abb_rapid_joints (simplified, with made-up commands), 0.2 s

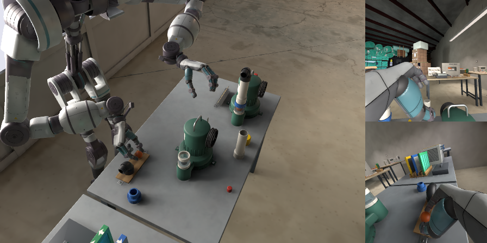R joints 14 29 -57 122 -44 -95 147, 445 -96 35, 69 20 -70, 27 -96 0, 17, tips 22 31 153, 23 83 155, 9 54 91. L joints 66 72 -85 140 -29 -65 132, 583 202 305, 67 -38 -64, -75 -38 -55, 70, tips 21 -13 153, 33 -103 154, 9 -103 154. Torso joints 514. Base. Camera 1171 -657 1125, -45 55 -70, 77 64 1
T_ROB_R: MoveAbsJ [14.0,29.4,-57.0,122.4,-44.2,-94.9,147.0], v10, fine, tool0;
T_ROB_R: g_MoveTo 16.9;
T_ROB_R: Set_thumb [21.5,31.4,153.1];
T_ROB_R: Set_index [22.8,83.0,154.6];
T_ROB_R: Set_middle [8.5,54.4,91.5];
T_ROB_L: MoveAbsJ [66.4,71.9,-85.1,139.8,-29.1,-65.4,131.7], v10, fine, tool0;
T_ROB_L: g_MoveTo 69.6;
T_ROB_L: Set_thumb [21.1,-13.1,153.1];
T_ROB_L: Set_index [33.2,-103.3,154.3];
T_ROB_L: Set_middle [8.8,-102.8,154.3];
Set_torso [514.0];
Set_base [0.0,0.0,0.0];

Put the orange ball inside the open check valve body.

T_ROB_R: MoveAbsJ [14.0,29.3,-57.0,122.6,-44.2,-95.0,146.9], v10, fine, tool0;
T_ROB_R: g_MoveTo 0.4;
T_ROB_R: Set_thumb [22.3,46.7,149.6];
T_ROB_R: Set_index [23.9,73.8,152.2];
T_ROB_R: Set_middle [8.5,54.4,87.5];
T_ROB_L: g_MoveTo 69.9;
T_ROB_L: Set_thumb [21.3,-12.8,153.2];
T_ROB_L: Set_index [33.2,-103.5,154.3];
T_ROB_L: Set_middle [8.8,-103.0,154.3];
